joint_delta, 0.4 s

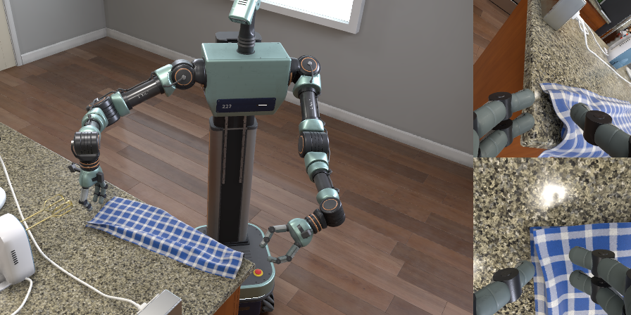R joints 15 66 91 65 -104 -149, 446 -564 1004, 1 -2 -100, -86 52 -2, 30, tips 0 -24 145, 12 23 147, -12 23 147. L joints 55 -5 32 64 -71 51, 720 -30 993, 23 -89 -39, -60 -45 66, 31, tips 0 25 145, 12 -23 146, -12 -23 146. Torso joints 739. Camera 1742 -362 2061, -81 17 -56, 17 98 6

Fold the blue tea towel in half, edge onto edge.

R500500500500500500501t500500500i500501500m500501500 L475503517507515648499t500500500i500500500m500499500
